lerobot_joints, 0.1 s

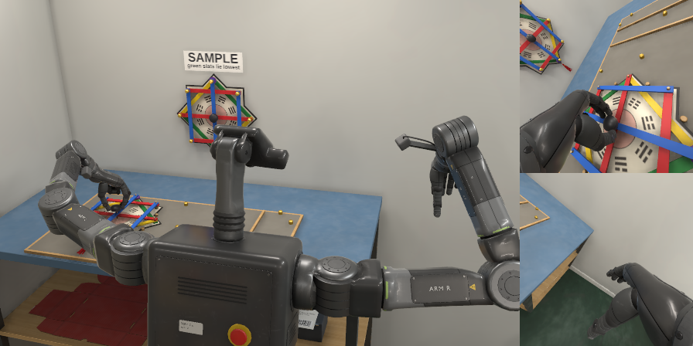R joints 104 81 -30 112 -86 115 -150, 365 -412 277, 0 0 -100, 100 0 0, 96, tips 15 -12 123, 21 106 124, 4 106 125, -13 107 122, -28 104 102. L joints 105 66 -78 43 115 -85 -68, 558 569 59, 0 0 -100, -70 71 0, 29, tips 15 -27 124, 24 -69 125, 7 -73 125, -10 -41 61, -22 -40 55. Torso joints 139. Base. Camera -858 -352 853, 88 26 -39, 28 -96 -3
{"right_j1.pos": 104.3, "right_j2.pos": 80.8, "right_j3.pos": -29.6, "right_j4.pos": 112.3, "right_j5.pos": -85.5, "right_j6.pos": 114.8, "right_j7.pos": -150.4, "right_grip.pos": 100, "right_thumb_x.pos": 15.0, "right_thumb_y.pos": -12.0, "right_thumb_z.pos": 123.1, "right_index_x.pos": 21.1, "right_index_y.pos": 105.6, "right_index_z.pos": 124.2, "right_middle_x.pos": 4.0, "right_middle_y.pos": 106.2, "right_middle_z.pos": 125.3, "right_ring_x.pos": -12.5, "right_ring_y.pos": 106.7, "right_ring_z.pos": 121.6, "right_little_x.pos": -28.1, "right_little_y.pos": 104.4, "right_little_z.pos": 102.2, "left_j1.pos": 104.7, "left_j2.pos": 65.8, "left_j3.pos": -78.0, "left_j4.pos": 42.7, "left_j5.pos": 115.0, "left_j6.pos": -85.1, "left_j7.pos": -67.9, "left_grip.pos": 30, "left_thumb_x.pos": 15.0, "left_thumb_y.pos": -26.6, "left_thumb_z.pos": 124.1, "left_index_x.pos": 24.1, "left_index_y.pos": -68.5, "left_index_z.pos": 125.2, "left_middle_x.pos": 6.6, "left_middle_y.pos": -72.5, "left_middle_z.pos": 124.8, "left_ring_x.pos": -9.8, "left_ring_y.pos": -41.3, "left_ring_z.pos": 60.8, "left_little_x.pos": -21.5, "left_little_y.pos": -40.2, "left_little_z.pos": 54.9, "t1.pos": 139.0, "forward.pos": 0.0, "left.pos": 0.0, "turn_left.pos": 0.0}

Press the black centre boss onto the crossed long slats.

{"right_j1.pos": 104.3, "right_j2.pos": 80.8, "right_j3.pos": -29.6, "right_j4.pos": 112.3, "right_j5.pos": -85.5, "right_j6.pos": 114.8, "right_j7.pos": -150.4, "right_grip.pos": 100, "right_thumb_x.pos": 14.9, "right_thumb_y.pos": -11.9, "right_thumb_z.pos": 123.1, "right_index_x.pos": 21.1, "right_index_y.pos": 105.6, "right_index_z.pos": 124.3, "right_middle_x.pos": 3.9, "right_middle_y.pos": 106.2, "right_middle_z.pos": 125.3, "right_ring_x.pos": -12.6, "right_ring_y.pos": 106.7, "right_ring_z.pos": 121.6, "right_little_x.pos": -28.2, "right_little_y.pos": 104.3, "right_little_z.pos": 102.2, "left_j1.pos": 104.7, "left_j2.pos": 65.9, "left_j3.pos": -78.1, "left_j4.pos": 42.7, "left_j5.pos": 115.0, "left_j6.pos": -85.0, "left_j7.pos": -67.9, "left_grip.pos": 15, "left_thumb_x.pos": 16.0, "left_thumb_y.pos": -29.4, "left_thumb_z.pos": 123.2, "left_index_x.pos": 23.6, "left_index_y.pos": -65.3, "left_index_z.pos": 124.5, "left_middle_x.pos": 6.6, "left_middle_y.pos": -72.5, "left_middle_z.pos": 124.8, "left_ring_x.pos": -9.9, "left_ring_y.pos": -41.5, "left_ring_z.pos": 61.2, "left_little_x.pos": -21.3, "left_little_y.pos": -40.2, "left_little_z.pos": 54.9, "t1.pos": 139.0, "forward.pos": 0.0, "left.pos": 0.0, "turn_left.pos": 0.0}
